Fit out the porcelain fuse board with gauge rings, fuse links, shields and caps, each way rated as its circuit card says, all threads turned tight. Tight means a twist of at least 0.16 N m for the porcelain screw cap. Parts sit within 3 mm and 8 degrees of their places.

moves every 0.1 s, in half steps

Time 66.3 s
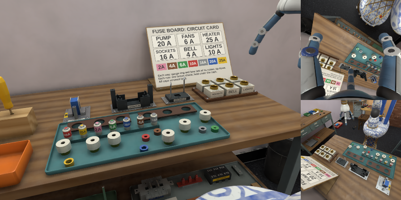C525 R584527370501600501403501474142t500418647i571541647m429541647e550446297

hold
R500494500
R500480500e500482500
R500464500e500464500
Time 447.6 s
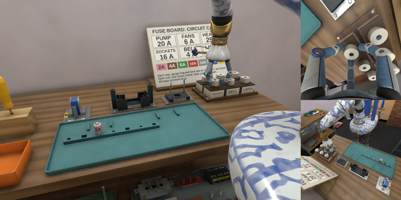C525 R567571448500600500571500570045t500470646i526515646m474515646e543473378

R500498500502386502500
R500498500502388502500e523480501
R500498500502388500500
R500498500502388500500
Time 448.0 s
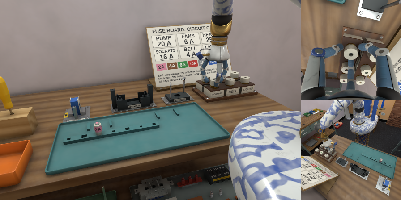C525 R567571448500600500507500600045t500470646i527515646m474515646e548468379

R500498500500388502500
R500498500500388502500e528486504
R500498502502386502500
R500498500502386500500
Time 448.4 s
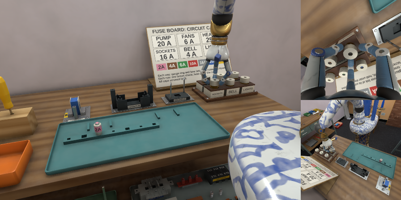C525 R567571448500600500425500566045t500470646i527515646m474515646e555465379

R502498500502386500500
R500500500500388500500
R500498500500388500500e528492504
R500498500502388502500
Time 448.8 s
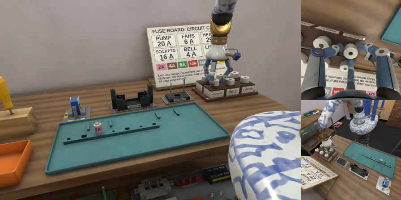C525 R567571448500600500400500491045t500470646i527515646m474515646e561462380

R500498500502388502500t500502500i499499500m502499500
R502498500500388500500t500504500i497498500m504498500
R500498502500394500500e526496504
R500500500500432500500t500504500i497498500m504498500
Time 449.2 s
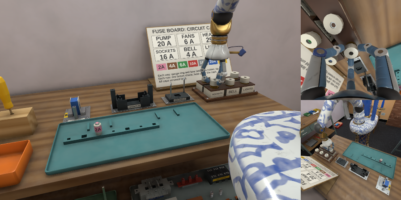C525 R567571448500600500435500424038t500473646i524514646m477513646e568461381

R500500500502474500500t500504500i497498500m503498500
Rt500504500i497498500m503498500
Rt500501500i500500501m501500500
R500500500498508500500t500507497i491495496m510495496
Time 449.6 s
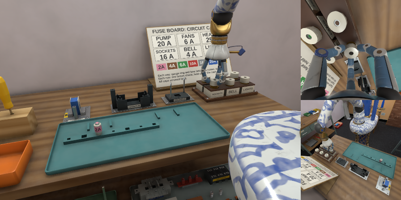C525 R568571448500600500438501422036t500475647i523513647m478513647e568460381

R500500498498546500500t500514494i482490491m518490491
R500502498500588500500t500519491i476486487m524486486
R500502498500610500500i477488488
R500500498498612500500m521486487e464510496
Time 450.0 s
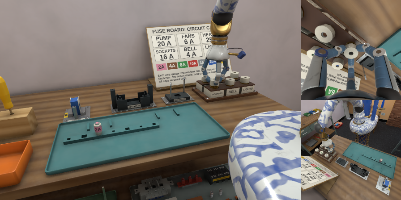C525 R568571448500600500404500472031t500477646i522511645m480512646e565461380

R500500498498612500500m521486488
R498502498498614498500
R500502498498614498500
R500502498498612500500
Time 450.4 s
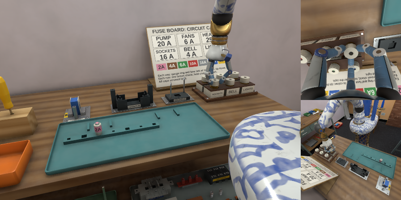C525 R568571448500600500414500551031t500477646i521511645m480512646e558463380

R498502498498612500500e466516495
R498502498498612498500
R498502498498612498500
R498504498498614500500
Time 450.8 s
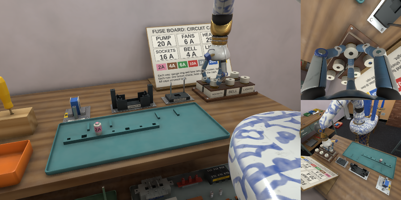C525 R568571448500600500478500598031t500477646i521511645m480512646e551467379

R498504498498614500500e469520497
R498504498498612498500
R498504498498612498500
R498504498498614498500
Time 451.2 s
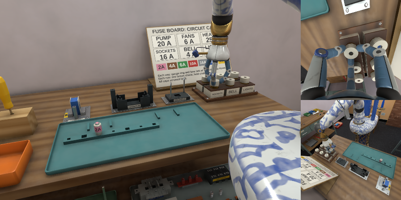C525 R568571448500600500556500583031t500477646i521512645m480512645e546471379

R498504498498612498500e473526498
R500506498498614498500
R500506498498614498500i477490488m520485488
R500506498498614498500
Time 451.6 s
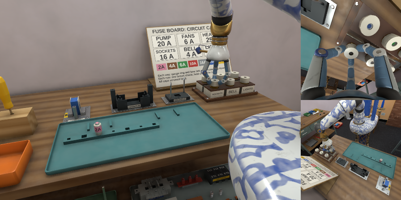C525 R568571448500600500599500515031t500477646i521512645m480512645e541475378

R500506498498612498500e477526497
R500506498498612498500t500513494i483492492m516489491
R500506498498612498500t500505498i494497498m506496498
R502506498498606498500t500499500i501500500m500501500e484524500
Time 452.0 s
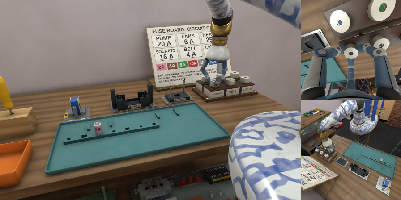C525 R567571448500600500585500447032t500476646i522512645m480512646e537480378

R502506498498568500500t500499500i501501500m499501500
R502506498500526500500t500499500i501502500m498501500
R502504500t500498500i501502500m497501500
Rt500497500i502502500m497501500
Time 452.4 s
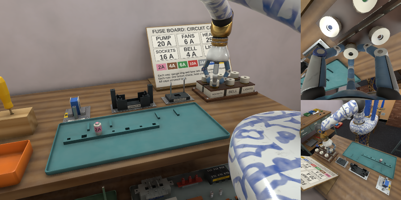C525 R567572448500600501565501424037t500474646i524513646m478513646e535482377

R500500500498492500500i501501500
R500500500500454500500m498501500
R500498500502414502500t500499500i501501500m498501500
R500498500502392502500t500499501i501501501m498501501e515482501
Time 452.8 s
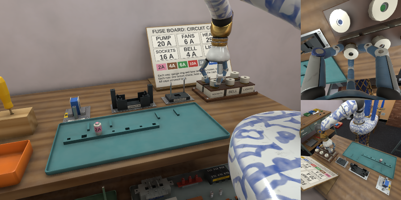C525 R567572448500600500590500457042t500471646i525514646m475514646e537480378

R500498500502386502500t500498501m498501501
R500500500502386502500i501501501
R502498500502386500500t500499500
R500498500502388500500e517482502
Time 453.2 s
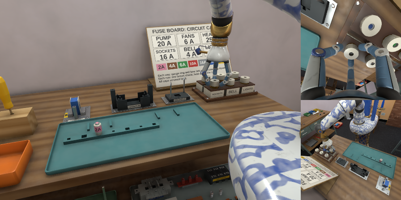C525 R568572448500600500596500527045t500470647i526515647m474515647e541475378

R498498500500388502500
R500500500500386502500
R502498500502388502500e523480503
R500498500502388502500
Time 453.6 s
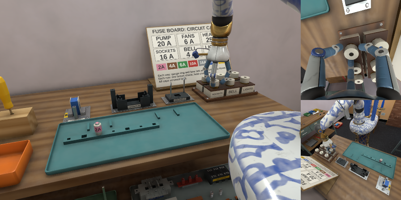C525 R568572448500600500546500589045t500469647i526515647m474515647e545471378

R498498500502388502500
R500498502500388500500
R500498500500388500500
R500498500502386502500e525484503
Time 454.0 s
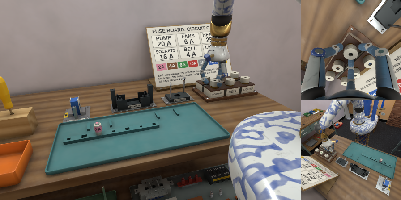C525 R567572448500600500458500591045t500469647i526515647m474515647e552467379

R500498500502388502500
R500498500500388500500
R500498502500388500500
R502498500502386502500
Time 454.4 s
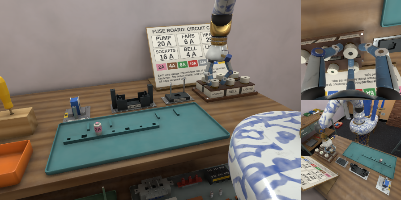C525 R567572448500600500409500541045t500469647i526515647m474515647e558464380

R500498500502388502500e529488502
R500498500502388500500
R500500500500388500500t500503500i498498500m502498500
R502498500500388500500t500505500i496497500m504497500
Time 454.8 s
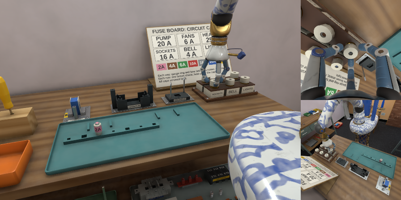C525 R568572448500600500412500452043t500471647i526515647m475514647e564462381

R502498502502394502500t500505500
R500500500502432502500t500505500i495498500m505498500
R500500500500474500500t500505500i495498500m505498500
Rt500503500i500500499m501500500
